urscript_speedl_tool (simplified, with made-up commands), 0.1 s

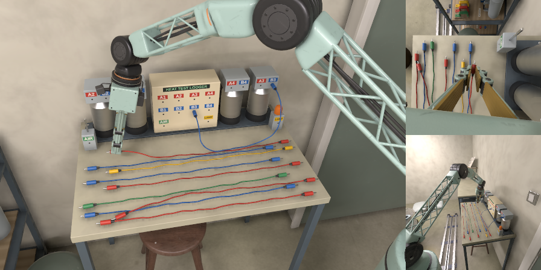R -261 771 867, -20 97 -16, -13 13 98, 12. Base. Camera 847, 2 63 77, 100 -4 0

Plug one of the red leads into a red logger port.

speedl(in_tool([-0.076, -0.013, -0.181, -0.22, 0.04, 0.65]), a=5)
rq_move(255)
set_base([0.000, 0.000, 0.00])
